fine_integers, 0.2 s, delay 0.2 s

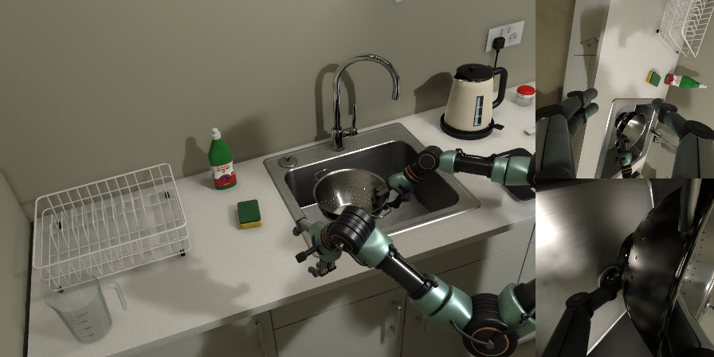R 649 -214 847, 58 26 -77, 70 33 63, 0, tips 0 -8 145, 12 6 146, -12 6 146. L 669 272 1116, 58 -30 -76, 66 -39 65, 74, tips 0 47 145, 12 -45 146, -12 -45 147. Camera 276 1029 2021, 41 -66 -62, -88 -45 -10
64924,-21373,84724,14321,22375,7924,0,0,-806,14475,1152,643,14625,-1151,611,14589,66859,27152,111603,21624,12560,4962,7442,0,4656,14533,1151,-4504,14648,-1152,-4490,14650

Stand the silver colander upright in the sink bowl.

63891,-21479,81411,15101,21526,7696,0,0,1224,13342,1151,-814,13967,-1152,-815,13860,66356,30760,111098,20897,13793,5450,7448,0,4662,14529,1151,-4539,14649,-1151,-4524,14651
